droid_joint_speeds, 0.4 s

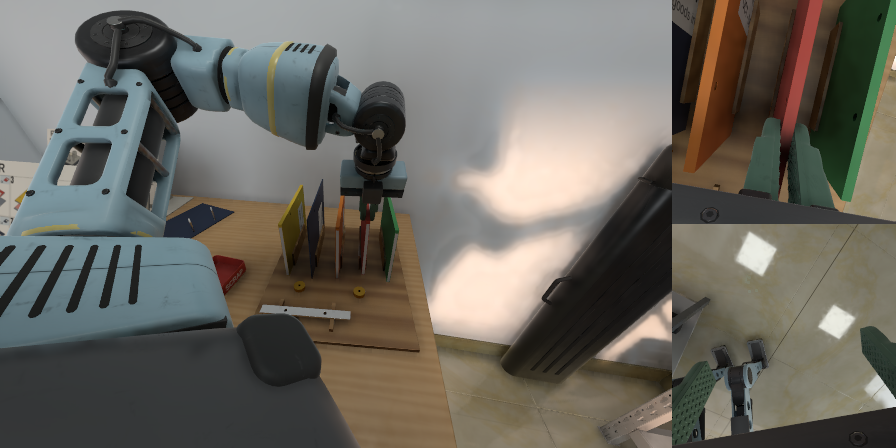R joints 10 127 32 104 123 -85 31, 472 -372 186, 0 0 -100, 0 -100 0, 110. L joints 11 129 31 115 -76 78 -85, 487 379 168, 21 26 -94, 78 -63 0, 8. Torso joints 287. Base. Head 56 33. Camera 200 74 408, 47 70 -54, 83 -56 0

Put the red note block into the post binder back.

[0.00, 0.00, 0.00, 0.00, 0.00, 0.00, 0.00, 0.00, 0.22, 0.18, 0.19, -0.46, 0.38, 0.40, -0.38, 1.00, 0.000, 0.000, 0.000, 0.000, 0.00, 0.00]
